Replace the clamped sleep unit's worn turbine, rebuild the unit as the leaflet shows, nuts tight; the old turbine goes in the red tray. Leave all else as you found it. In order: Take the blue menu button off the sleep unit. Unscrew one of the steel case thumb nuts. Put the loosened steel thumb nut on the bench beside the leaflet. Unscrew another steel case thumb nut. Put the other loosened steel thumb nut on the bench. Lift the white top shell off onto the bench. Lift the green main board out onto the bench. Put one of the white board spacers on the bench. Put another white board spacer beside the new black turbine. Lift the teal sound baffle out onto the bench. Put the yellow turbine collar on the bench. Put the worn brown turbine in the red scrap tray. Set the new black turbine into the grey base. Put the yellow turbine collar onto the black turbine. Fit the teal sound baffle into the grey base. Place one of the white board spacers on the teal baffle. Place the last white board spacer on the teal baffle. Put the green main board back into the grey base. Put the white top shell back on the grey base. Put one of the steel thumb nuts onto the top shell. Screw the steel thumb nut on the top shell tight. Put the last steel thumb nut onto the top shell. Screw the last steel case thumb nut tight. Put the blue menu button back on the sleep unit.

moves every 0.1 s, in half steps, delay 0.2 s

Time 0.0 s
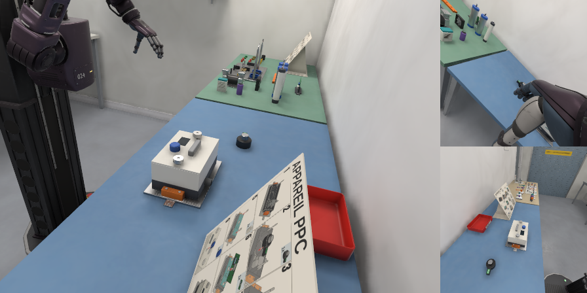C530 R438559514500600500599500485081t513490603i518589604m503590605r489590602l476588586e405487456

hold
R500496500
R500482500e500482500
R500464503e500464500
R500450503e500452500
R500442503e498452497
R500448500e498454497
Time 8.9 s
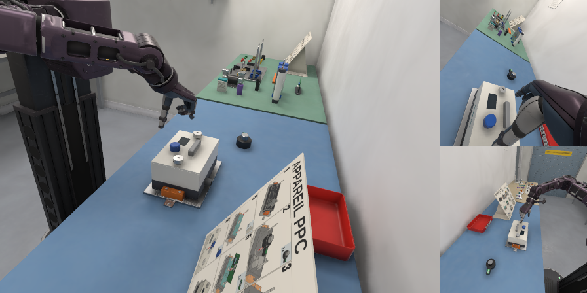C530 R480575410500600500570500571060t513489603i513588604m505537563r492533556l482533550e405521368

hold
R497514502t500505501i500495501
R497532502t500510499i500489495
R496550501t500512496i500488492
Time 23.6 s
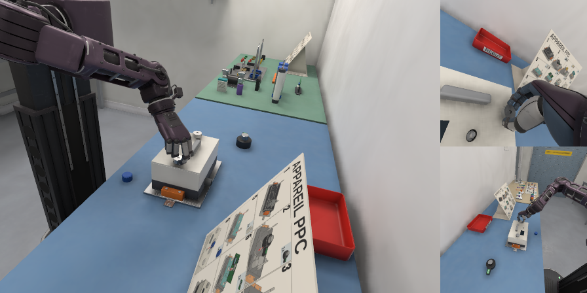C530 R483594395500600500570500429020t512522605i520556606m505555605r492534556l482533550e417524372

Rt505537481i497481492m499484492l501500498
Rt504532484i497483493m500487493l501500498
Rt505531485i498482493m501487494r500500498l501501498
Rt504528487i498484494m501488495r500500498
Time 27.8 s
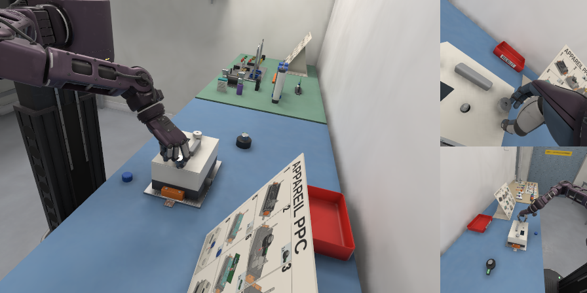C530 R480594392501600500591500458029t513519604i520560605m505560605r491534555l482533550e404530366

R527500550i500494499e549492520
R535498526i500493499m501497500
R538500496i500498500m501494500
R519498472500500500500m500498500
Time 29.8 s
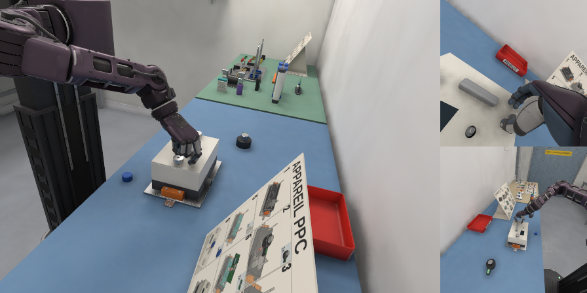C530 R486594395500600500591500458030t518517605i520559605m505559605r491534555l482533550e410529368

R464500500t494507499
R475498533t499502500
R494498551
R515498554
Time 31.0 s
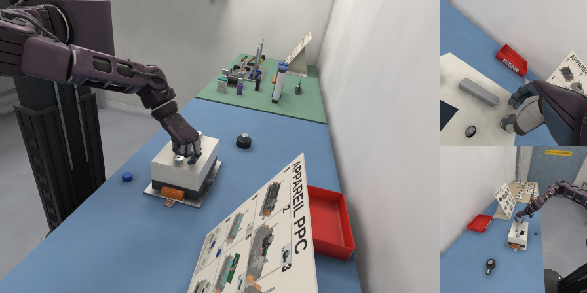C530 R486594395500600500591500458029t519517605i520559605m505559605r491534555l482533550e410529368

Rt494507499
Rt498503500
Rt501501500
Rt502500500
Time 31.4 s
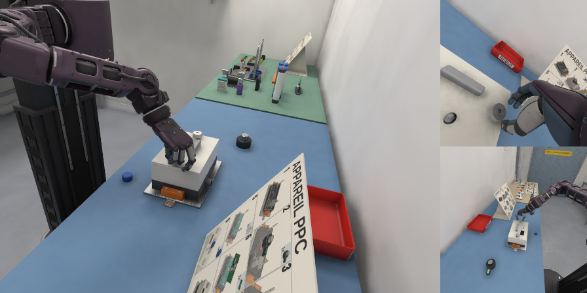C530 R484594389500600500591500458028t511519605i520559605m505560605r491534555l482533550e407529367

hold
R495498504
R479498509
R465498520
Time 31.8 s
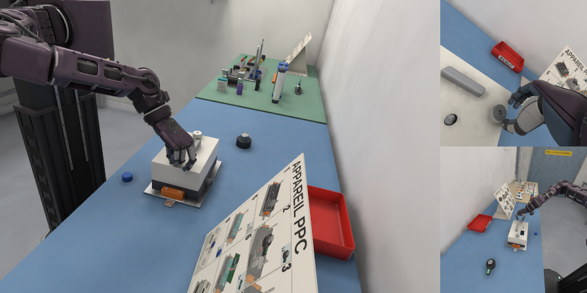C530 R484594390500600500591500458027t513520605i520559605m505560605r491534555l482533550e407529367

R472498532
R493500546
R515500552
R528500552
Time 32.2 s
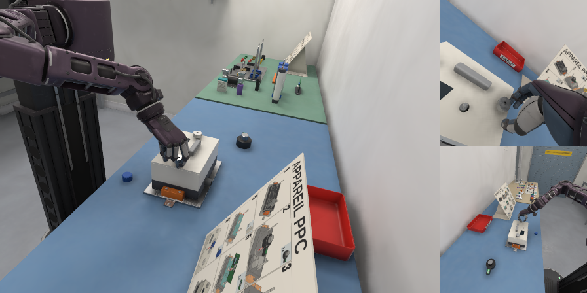C530 R480594393500600500590500457029t513520605i520563606m505560605r491534555l482533550e405530367

R537498527i500493499
R538498496i500498500m501495499
R519500472e496494498
R494500464i500501500m500499500
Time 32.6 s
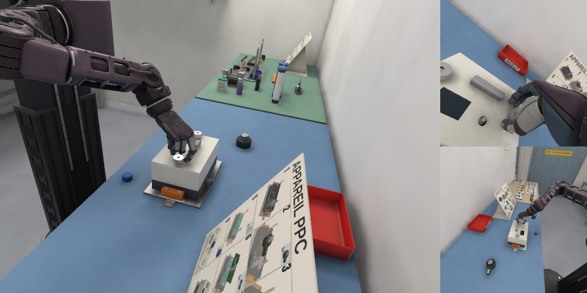C530 R486594400500600500591500458028t513520604i520559605m505561605r491534555l482533550e413530370

R481498459
R479498458t494501500
R471500472t491504499
R463500498t492507499
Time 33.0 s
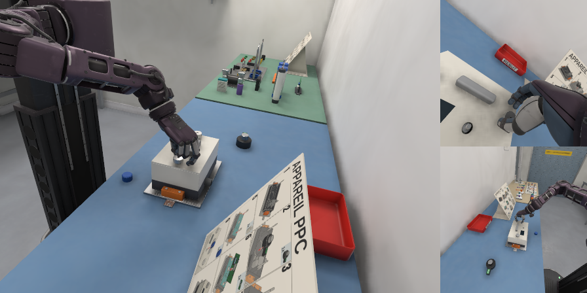C530 R485594393500600500591500458033t519514605i520559605m505559605r491534555l482533550e408530367

R473500531t498503499
R494498551t501500500
R515498554e538494513
R527500550
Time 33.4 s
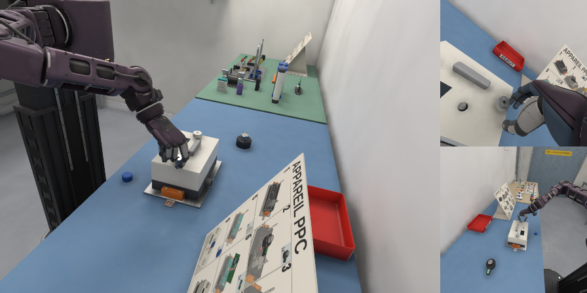C530 R480594393500600500590500457028t510520604i519562606m505559605r491534555l482533550e405530367

R535500526i500493499
R539498498i500498499
R519498472i500499500
R493500465i500501500
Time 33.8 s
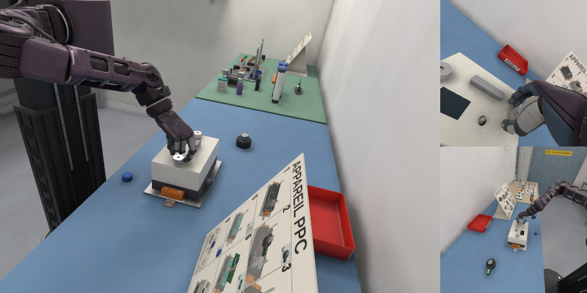C530 R486594400500600500591500458028t512519604i520559605m505560606r491534555l482533550e413530370

R481500459
R479500458
R471500472t493505500
R464500500t495508499e469494489
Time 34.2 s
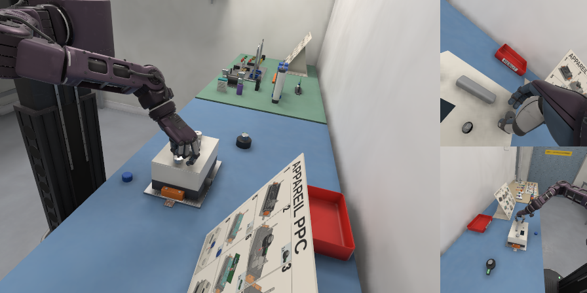C530 R485594393500600500591500458034t517513605i520559605m505559605r491534555l482533550e407530367

R473498531t499503500
R494496551t501500500
R515498554
R528500549
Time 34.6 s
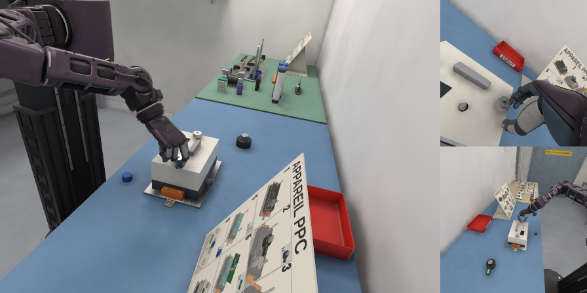C530 R480594393500600500590500457028t511520604i519562605m505559605r491534555l482533550e406530367

R535500526i500493500
R538498496i500498500
R517498474
R493500465i500501500
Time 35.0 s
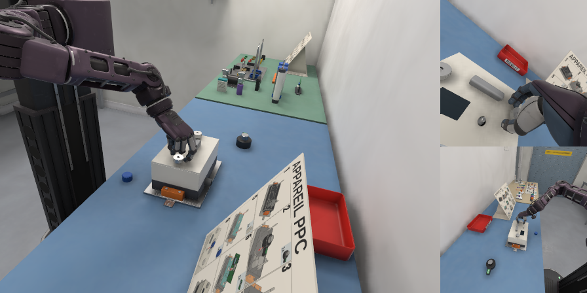C530 R486594400500600500591500458028t512519605i520559605m505560606r491534555l482533550e413530370

R481498459e467492487
R481498456e463494486
R472500474t492505499e465500487
R464500500t494508499e469502489
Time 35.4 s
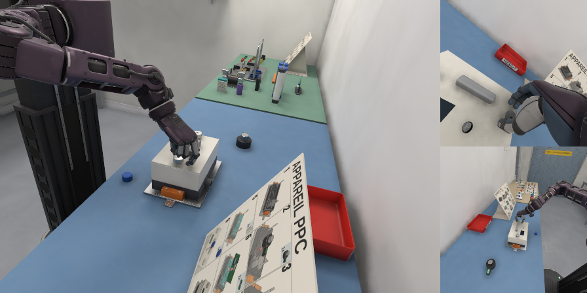C530 R485593393500600500591500458034t518513605i520559605m505559605r491534555l482533550e408529367

R473500531t499503499e493498498
R494496551t501500500
R515500554
R527500550
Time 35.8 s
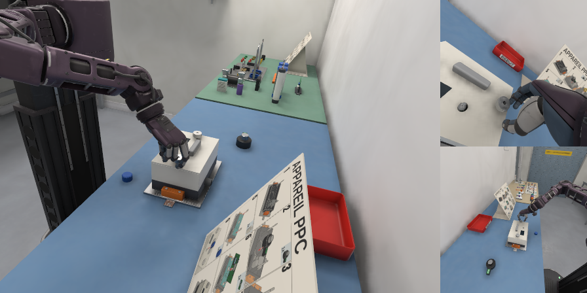C530 R480593393500600500590500457028t511520604i520562606m505559605r491534555l482533550e406529367

R535500526i500494499
R538498496i500498500
R519498472
R494500464i500501500
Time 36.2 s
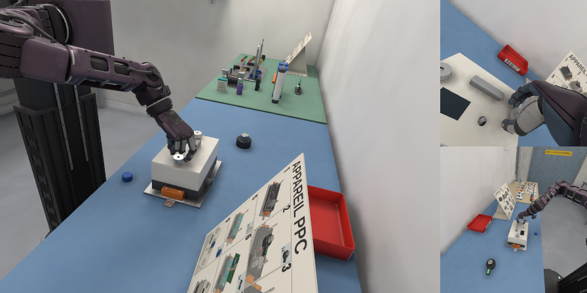C530 R486593400500600500591500458028t512519604i520559605m505560606r491534555l482533550e413530370

R481498459
R483498455
R490500465t492505499
Rt494508499
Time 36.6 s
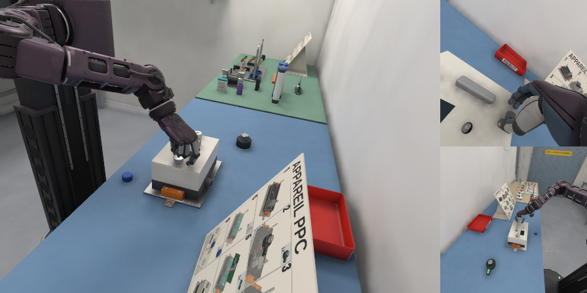C530 R485593393500600500591500458034t518513605i520560605m505559605r491534555l482533550e408530367

Rt498503500
Rt501500500
hold
hold
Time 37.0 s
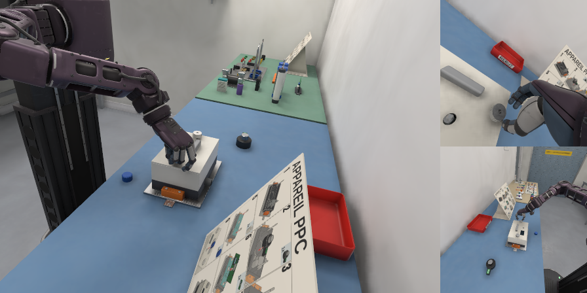C530 R485594389500600500591500458027t511520604i520560605m505559605r491534555l482533550e406530367

R479498509
R464498518e481494495
R470498533
R493498546
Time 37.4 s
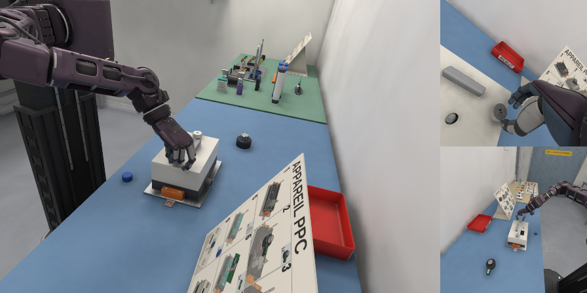C530 R482594390500600500591500458028t512519604i520560605m505559605r491534555l482533550e404530366

R515498552i500499500
R528500549i501493500
R537500527i500493499
R539498498i500498500
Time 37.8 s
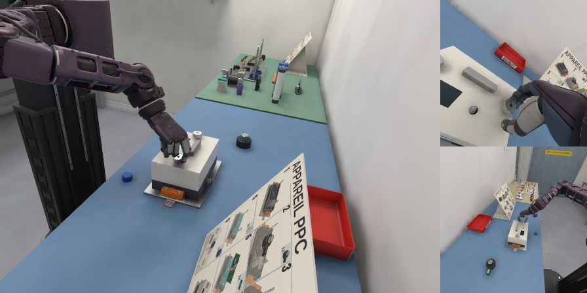C530 R482593397500600500590500457032t512519604i520563606m504564606r491534555l482533550e410530368

R519498472
R494500464i500501500
R481500459e466496486
R479500458
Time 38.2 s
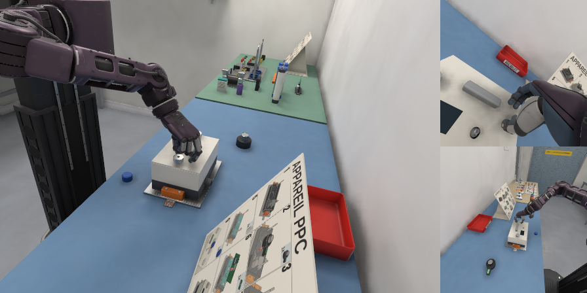C530 R487593397500600500591500458028t515518604i520559605m505559605r491534555l482533550e411530369

R471500472t492505500
R464500500t494508499
R475498533t498503500
R494498551t501500500
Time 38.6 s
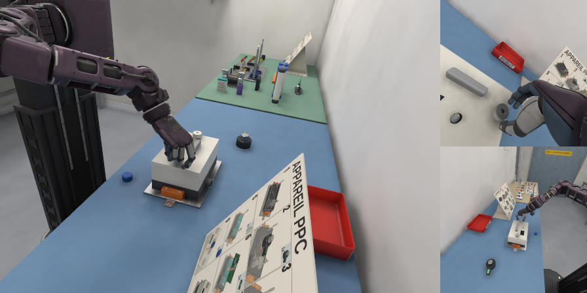C530 R482594390500600500591500457029t512518605i520559605m505559605r491534555l482533550e404530366

R515498554
R525500549
R535498526i500494499e538492516
R538498496i500498500
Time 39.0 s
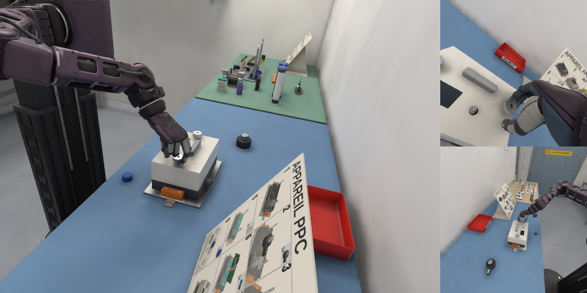C530 R482593398500600500590500457031t512519605i520562605m504564606r491534555l482533550e410530368

R520498474i500500501
R494500464i500501501
R481500459
R479500458
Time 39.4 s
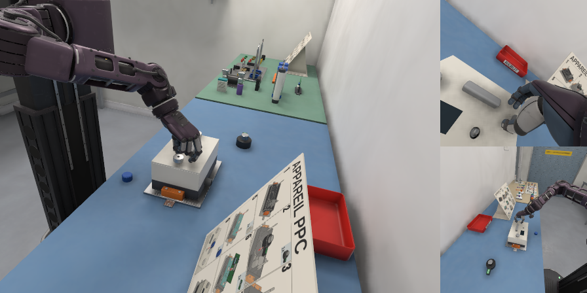C530 R487593397500600500591500458028t515518605i520559606m505559605r491534555l482533550e411529369

R471500472t492505499i500500499
R463500498t493508499
R473498531t498503500
R494498551t501500500
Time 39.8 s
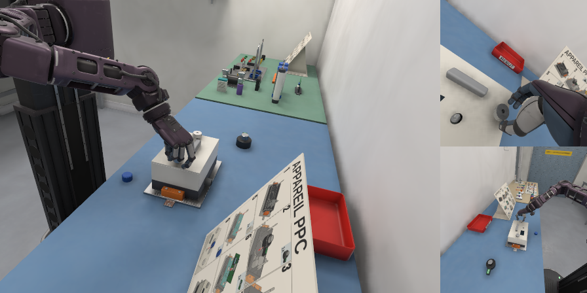C530 R482593390500600500591500457029t512518605i520559605m505559605r491534555l482533550e404530366

R515498554e540496515
R527500550i500494500e549494520
R537498524i500493500
R539498495i500498500
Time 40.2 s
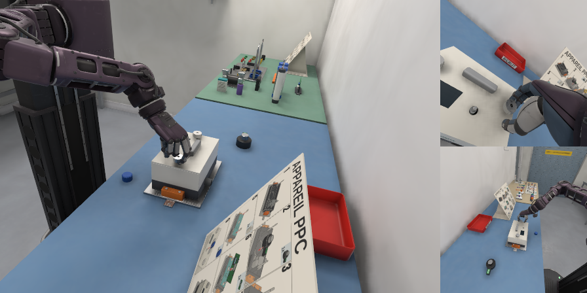C530 R482593398500600500590500457031t512519605i520562605m504564606r491534555l482533550e410530368

R517500474
R493500465i500501500
R481498459
R479498458
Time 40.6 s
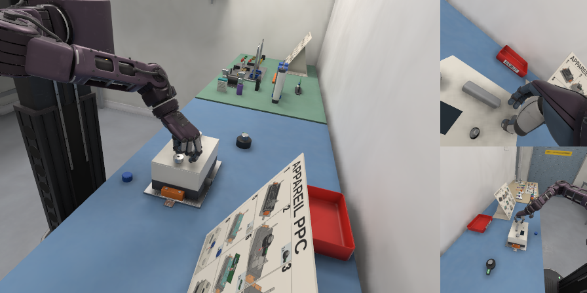C530 R487593397500600500591500458028t515518605i520559605m505559605r491534555l482533550e411530369

R471500472t492505499
R464500500t494508499
R475500533t499503500e493496498
R494498551t501500500e521492507
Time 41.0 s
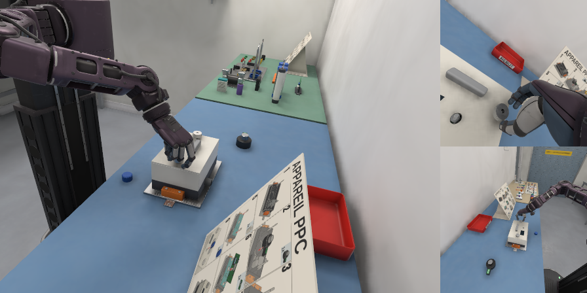C530 R482593390500600500590500457029t512518604i520559605m505559605r491534555l482533550e404530366

R515498554
R527498550
R536500523i500494499
R538498493i500499500m500495499
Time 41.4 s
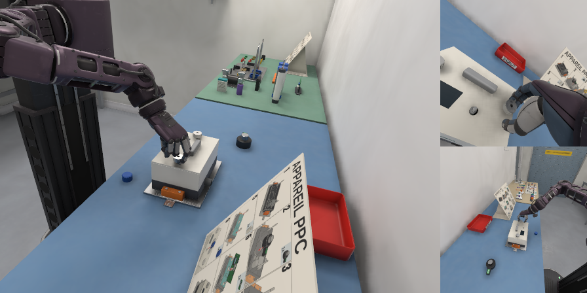C530 R482593398500600500590500457031t512519604i520562606m505565606r491534555l482533550e410529368

R518498471m500499499
R493498465
R482498461m500501500
R484498457t496503500
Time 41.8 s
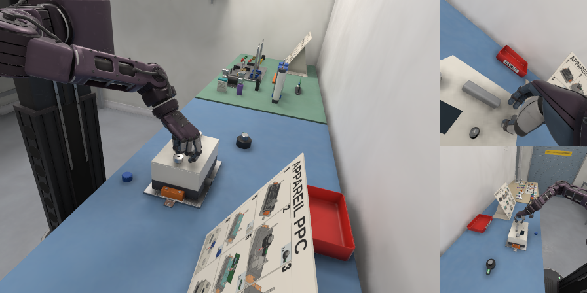C530 R487593397500600500591500458029t515518604i520559605m505559605r491534555l482533550e411530369

R493500468t496507500
Rt498506499
Rt500502500
Rt501500500
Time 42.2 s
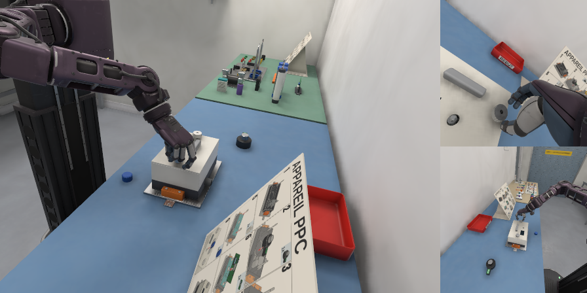C530 R484593389500600500591500458028t512519605i520559606m505560605r491534555l482533550e406530367

R500498503t501499500
R488498504
R469498512e481494495
R465498527
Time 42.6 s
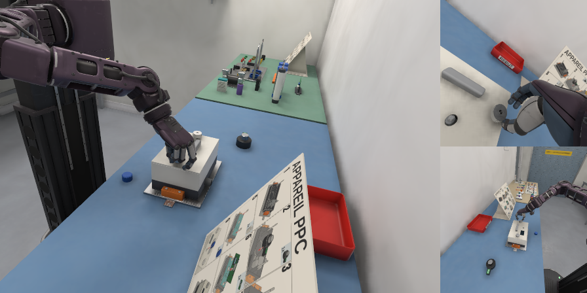C530 R484593390500600500591500458027t512520605i520559606m505560605r491534555l482533550e406530367

R482498542
R505500549
R521502552
R531500537i499493499
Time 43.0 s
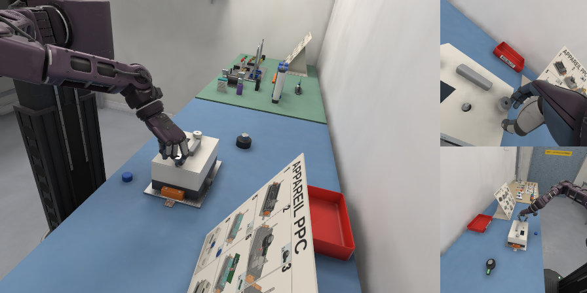C530 R480593395501600500590499457031t512519604i520565606m505560605r491534555l482533550e407529367

R539500508m501494499
R531500481i500499500
R505500468i500501500m500499500
R486498463
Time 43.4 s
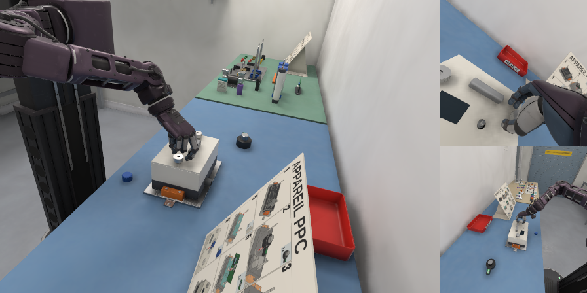C530 R487593399500600500591500458027t512519604i520559605m505560605r491534555l482533550e413530370

R481498456e463496486
R481500466t495505499e471494489
R482500494t497507499
R487500523t499503500
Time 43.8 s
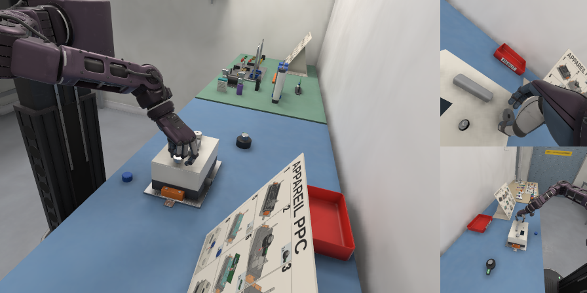C530 R484593391500600500591500458032t513515605i520560605m505559605r491534555l482533550e407529367

R499500534t501500500
R505498529500484500500
R504500518500456500500
R501500504500450500500
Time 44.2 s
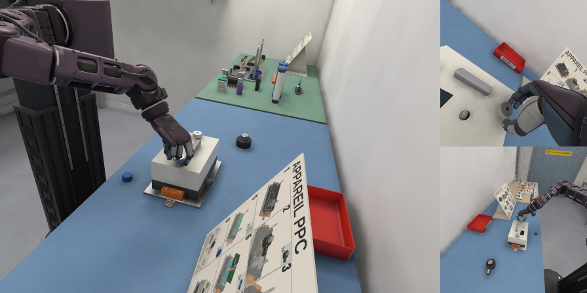C530 R483593395500600500591500458027t512519604i520560605m505559605r491534555l482533550e408530367

R498498501499470498500
hold
hold
hold
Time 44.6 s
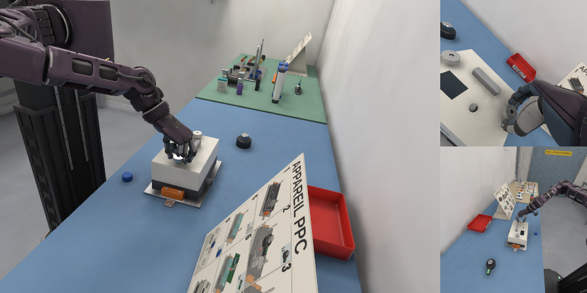C530 R483593395500600500598500482028t513519604i520560605m505559605r491534555l482533550e405529366

Rt500504500i500495500m500495500
hold
Rt500504500i500495500m500495500
Rt500499500i500495500m500499500
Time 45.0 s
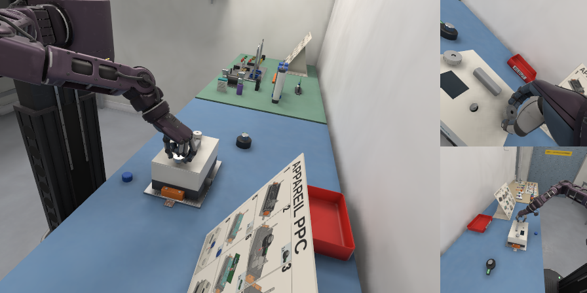C530 R483593396500600500598499482024t513520604i520558605m505557605r491534555l482533550e405529366

Ri500495500
Rt500503499i500499499m500498499
Rt501510498i499496498m500495498r500500499l500500499
Rt501511498m500494498r500500498l500500498
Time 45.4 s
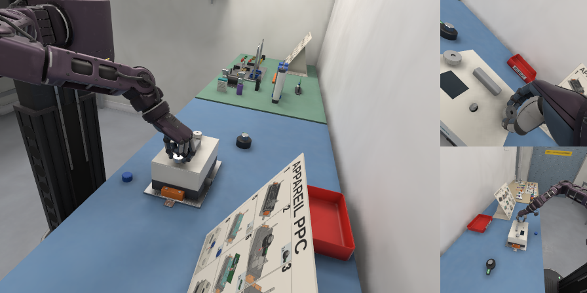C530 R484593396501600500598499482022t513520604i520553606m505556606r491534555l482533550e405529366

Rt501511498i499495499m500494498
Rt500511498i499494499m500493498r500500498l501500498
Rt500511497r500500498l501501498
R498500501501500502500r500500498
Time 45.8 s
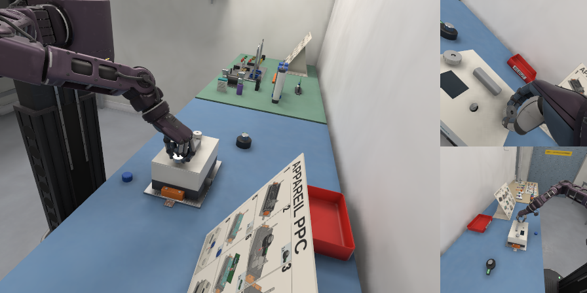C530 R483593396500600500598499482019t513523604i520553605m505555605r491534553l482533548e405529366

R498498501t500512497r500500498l500500498
hold
R500496503r500500498l500500498
R500494503
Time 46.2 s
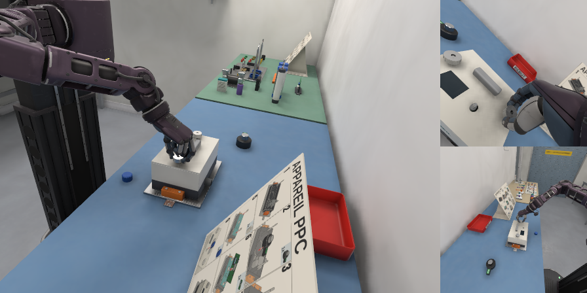C530 R483593396500600500598500482018t513523604i520553605m506555606r491534551l482534546e405529366

R500492503
Rr500501498l500501499
hold
hold
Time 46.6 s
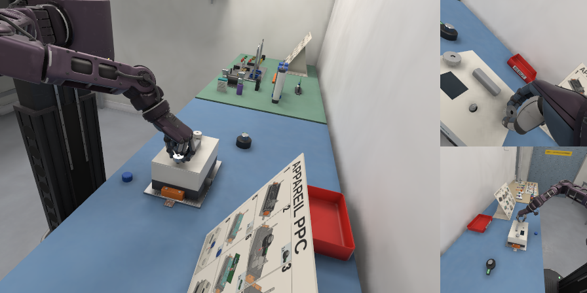C530 R483592396500600500598500482018t513523604i520553605m506555606r492534549l482534544e404529366

R500486503
R500474500
R504472489499496498500
R512484473499492498500t499512497m499493497r500501499l500501499e492486499
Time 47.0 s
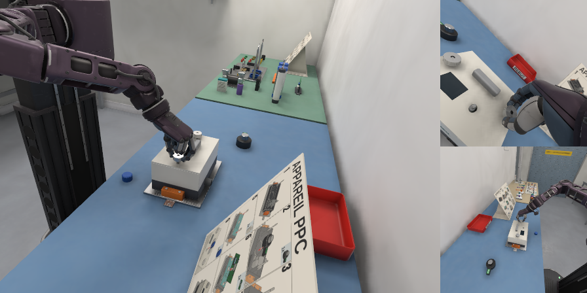C530 R483591396500600500598500482018t513523604i520553605m506555606r492535548l482535544e404528366

R522508447500486500500
R530530425500480500500
R536548413500476500500t500514496m500492497
R539556411500476500500t501515496i500494498m500491497
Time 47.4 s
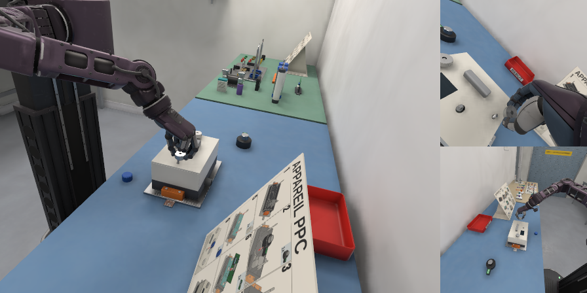C530 R486590388500600500599500489018t512523604i519553605m505554605r492536547l481535543e403527366

R537558420499478498500t501517494i499493497m500490496
R529558434499482498500
R516562459497488500500i499494498
R506568482t501516495
